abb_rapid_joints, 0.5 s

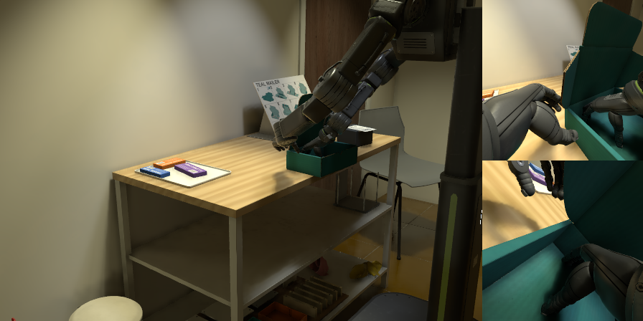R joints 46 3 -111 67 6 -58 103, 426 62 814, 2 0 -100, 99 12 2, 77, tips 13 -5 105, 18 83 105, 3 86 105, -11 84 102, -23 83 88. L joints 12 46 -49 81 -42 24 124, 441 167 902, -4 -70 -71, -94 27 -21, 46, tips 13 -11 105, 17 -72 106, 3 -68 106, -10 -68 102, -23 -69 92. Torso joints 918. Base. Camera -521 1587 1339, 62 -73 -27, -76 -64 -1
T_ROB_R: MoveAbsJ [46.1,2.6,-110.8,67.3,6.1,-58.3,102.9], vmax, fine, tool0;
T_ROB_R: g_MoveTo 77.3;
T_ROB_R: Set_thumb [13.1,-5.4,104.7];
T_ROB_R: Set_index [18.0,83.2,105.4];
T_ROB_R: Set_middle [3.2,85.8,105.4];
T_ROB_R: Set_ring [-10.5,83.9,102.3];
T_ROB_R: Set_little [-22.9,83.3,88.2];
T_ROB_L: MoveAbsJ [12.2,46.1,-48.5,80.6,-42.5,24.0,124.0], vmax, fine, tool0;
T_ROB_L: g_MoveTo 46.1;
T_ROB_L: Set_thumb [12.9,-11.2,104.7];
T_ROB_L: Set_index [16.6,-71.9,105.5];
T_ROB_L: Set_middle [3.5,-67.8,105.6];
T_ROB_L: Set_ring [-10.2,-68.1,101.8];
T_ROB_L: Set_little [-23.4,-69.3,92.0];
Set_torso [918.2];
Set_base [0.0,0.0,0.0];

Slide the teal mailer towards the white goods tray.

T_ROB_R: MoveAbsJ [45.7,1.9,-110.6,64.2,9.0,-55.4,100.9], vmax, fine, tool0;
T_ROB_R: g_MoveTo 62.4;
T_ROB_R: Set_thumb [14.6,0.3,105.8];
T_ROB_R: Set_index [18.0,83.0,105.4];
T_ROB_R: Set_middle [3.3,77.3,107.4];
T_ROB_R: Set_ring [-10.5,84.5,102.3];
T_ROB_R: Set_little [-23.1,84.2,87.8];
T_ROB_L: MoveAbsJ [12.1,46.3,-49.1,81.3,-42.5,23.4,124.6], vmax, fine, tool0;
T_ROB_L: g_MoveTo 41.9;
T_ROB_L: Set_thumb [12.8,-11.3,104.7];
T_ROB_L: Set_index [18.6,-63.0,104.5];
T_ROB_L: Set_middle [3.4,-67.8,105.6];
T_ROB_L: Set_ring [-10.1,-68.0,101.9];
T_ROB_L: Set_little [-23.3,-69.2,91.9];
Set_torso [917.1];
